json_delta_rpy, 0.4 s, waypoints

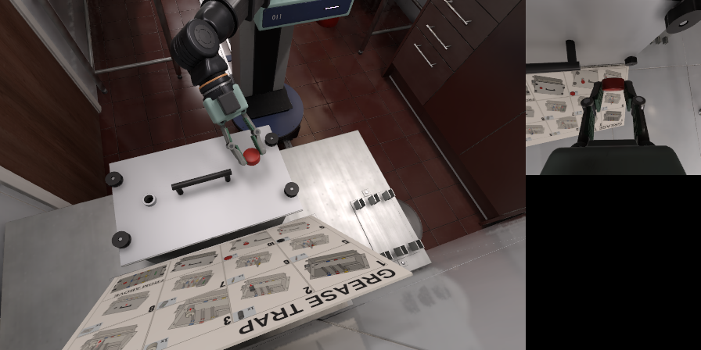R 670 -327 274, 78 24 -58, -23 97 9, 34. Camera 931 -418 767, -38 19 -91, 32 95 6

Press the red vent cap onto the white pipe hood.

{"arm": {"position": {"x": 0.9, "y": -166.5, "z": 3.4}, "rotation": {"roll": 0.0, "pitch": 7.5, "yaw": -5.2}, "grip": 0.01}}
